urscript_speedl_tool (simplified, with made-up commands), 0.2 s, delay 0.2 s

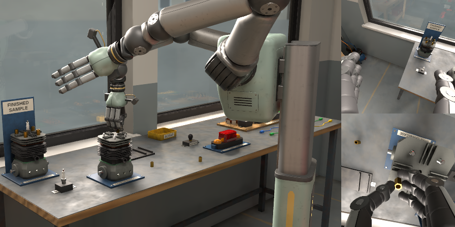R -207 458 1802, -1 100 1, -43 0 -90, 9, tips 0 -14 145, 23 8 145, 0 13 147, -23 6 145. L -262 192 1304, -78 50 38, 44 0 90, 126, tips 0 76 145, 23 -74 147, 0 -74 147, -23 -74 147. Base. Camera 661, 0 22 98, 100 -1 0

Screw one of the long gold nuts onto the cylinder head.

right: speedl(in_tool([-0.005, -0.003, 0.005, 0.00, 0.00, 2.00]), a=5)
right: rq_move(255)
right: set_thumb([0.000, 0.000, 0.000])
right: set_index([0.000, 0.000, 0.000])
right: set_middle([0.000, 0.000, 0.000])
right: set_ring([0.000, 0.000, 0.000])
left: speedl(in_tool([0.000, 0.000, 0.000, 0.00, 0.00, 0.00]), a=5)
left: rq_move(0)
left: set_thumb([0.000, 0.000, 0.000])
left: set_index([0.000, 0.000, 0.000])
left: set_middle([0.000, 0.000, 0.000])
left: set_ring([0.000, 0.000, 0.000])
set_base([0.000, 0.000, 0.00])
